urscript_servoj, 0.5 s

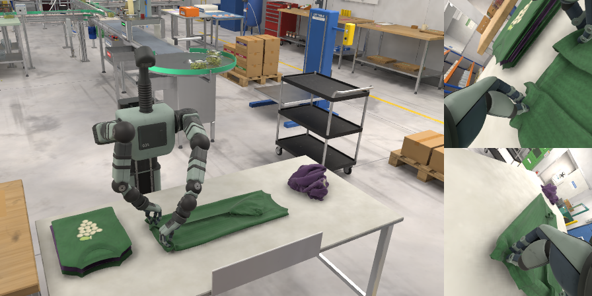R joints 117 -5 -11 115 -49 -2 -89, 379 -101 827, 0 0 -100, -1 100 0, 2, tips 12 25 105, 17 40 105, 3 41 106, -11 40 103. L joints 94 -11 30 49 -8 -37 -75, 550 -103 827, 1 1 -100, 0 100 1, 1, tips 13 -30 106, 18 -44 106, 6 -44 106, -11 -39 102. Torso joints 737. Base. Camera 1843 -574 1925, -79 44 -43, 48 88 2
servoj([2.0463, -0.0864, -0.1922, 2.0054, -0.8542, -0.0377, -1.5541]) # right
rq_move(248) # right
set_thumb([0.012, 0.025, 0.105]) # right
set_index([0.017, 0.040, 0.105]) # right
set_middle([0.003, 0.041, 0.106]) # right
set_ring([-0.011, 0.040, 0.103]) # right
servoj([1.6406, -0.1879, 0.5309, 0.8638, -0.1351, -0.6401, -1.3012]) # left
rq_move(251) # left
set_thumb([0.013, -0.030, 0.106]) # left
set_index([0.018, -0.044, 0.106]) # left
set_middle([0.006, -0.044, 0.106]) # left
set_ring([-0.011, -0.039, 0.102]) # left
set_torso([0.737])
set_base([0.000, 0.000, 0.0000])

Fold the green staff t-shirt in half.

servoj([2.2464, -0.1756, -0.0824, 2.0805, -0.8161, -0.0585, -1.3927]) # right
rq_move(255) # right
set_thumb([0.017, 0.060, 0.089]) # right
set_index([0.015, 0.021, 0.095]) # right
set_middle([0.004, 0.030, 0.099]) # right
set_ring([-0.010, 0.039, 0.102]) # right
servoj([1.8512, -0.0505, 0.5236, 1.1254, -0.1729, -0.6273, -1.2944]) # left
rq_move(255) # left
set_thumb([0.017, -0.066, 0.087]) # left
set_index([0.016, -0.025, 0.096]) # left
set_middle([0.004, -0.034, 0.100]) # left
set_ring([-0.011, -0.038, 0.102]) # left
